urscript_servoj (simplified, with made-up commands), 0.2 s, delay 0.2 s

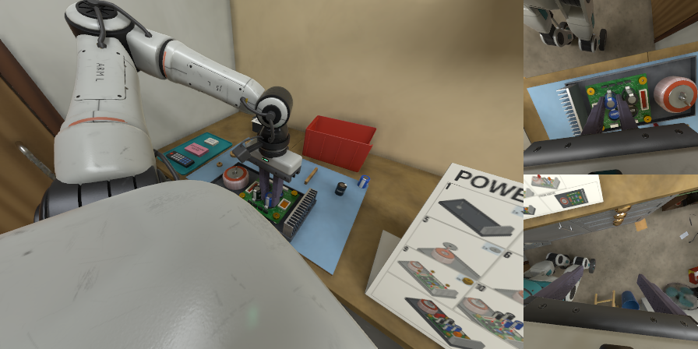R joints 30 116 -7 120 123 -99 24, 273 -418 216, 0 0 -100, 0 -100 0, 128. L joints -13 114 9 134 -76 71 64, 308 331 59, 0 1 -100, -30 95 1, 27. Torso joints 365. Base. Head 58 42. Camera 112 69 441, 40 63 -67, 84 -54 0
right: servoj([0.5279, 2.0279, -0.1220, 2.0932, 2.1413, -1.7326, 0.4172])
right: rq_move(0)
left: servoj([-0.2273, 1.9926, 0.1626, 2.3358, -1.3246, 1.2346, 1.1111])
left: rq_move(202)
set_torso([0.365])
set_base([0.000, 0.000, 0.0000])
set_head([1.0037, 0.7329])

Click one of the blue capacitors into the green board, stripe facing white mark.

right: servoj([0.5144, 2.0310, -0.1057, 2.0873, 2.1466, -1.7355, 0.4179])
left: servoj([-0.2306, 1.9852, 0.1496, 2.3383, -1.3342, 1.2264, 1.1114])
left: rq_move(255)
set_torso([0.363])
set_base([0.000, 0.000, -0.0006])
set_head([1.0018, 0.7326])
